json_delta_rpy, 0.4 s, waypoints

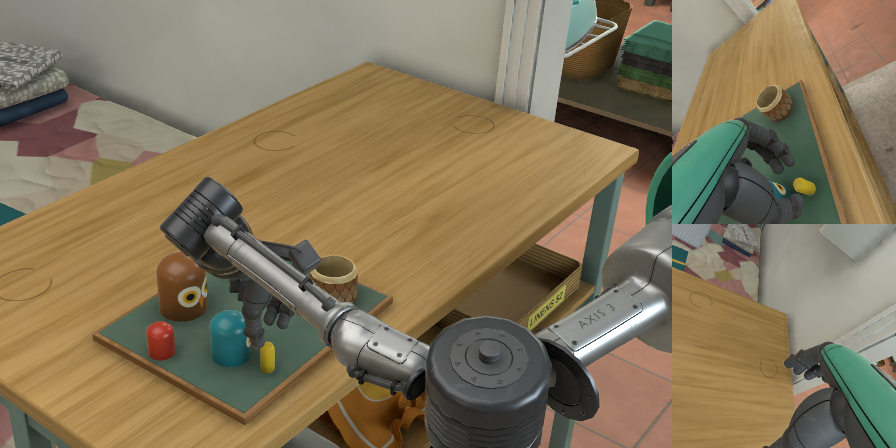R 594 15 355, 0 0 -100, 100 0 0, 96, tips 15 -12 123, 21 106 124, 4 106 125, -13 107 122, -28 104 102. L 363 544 76, 0 0 -100, -64 76 0, 29, tips 15 -25 124, 24 -69 125, 6 -69 125, -10 -40 66, -21 -39 60. Camera -470 880 753, 77 -39 -52, -44 -90 3

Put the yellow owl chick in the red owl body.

{"right": {"position": {"x": -0.1, "y": 0.2, "z": 0.0}}, "left": {"position": {"x": -1.2, "y": 1.3, "z": -23.7}, "rotation": {"roll": 0.0, "pitch": 0.0, "yaw": 0.1}, "grip": 0.21, "thumb": {"thumb_x": -0.4, "thumb_y": -5.8, "thumb_z": 0.0}, "index": {"index_x": 0.0, "index_y": 4.0, "index_z": 0.0}, "middle": {"middle_x": 0.0, "middle_y": 4.0, "middle_z": 0.0}, "ring": {"ring_x": 0.0, "ring_y": 0.0, "ring_z": 0.3}}}
